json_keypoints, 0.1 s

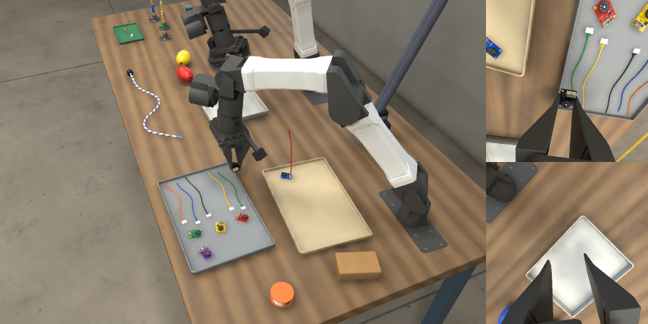R 288 -269 134, -24 13 -96, 51 86 -2, 50. L 430 60 73, 4 -10 -99, 99 11 3, 21. Camera 643 844 834, -21 -70 -68, -95 30 -2
{"right": {"points": [317.5, -284.6, 249.5, 270.5, -299.5, 134.6, 305.8, -239.4, 133.5]}, "left": {"points": [425.0, 71.6, 192.5, 450.7, 62.3, 73.9, 409.8, 57.8, 72.5]}}

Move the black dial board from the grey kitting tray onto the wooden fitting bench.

{"right": {"points": [317.9, -284.4, 249.2, 270.8, -299.3, 134.4, 306.1, -239.2, 133.3]}, "left": {"points": [402.4, 22.8, 189.1, 429.4, 14.0, 70.8, 390.3, 6.3, 69.2]}}
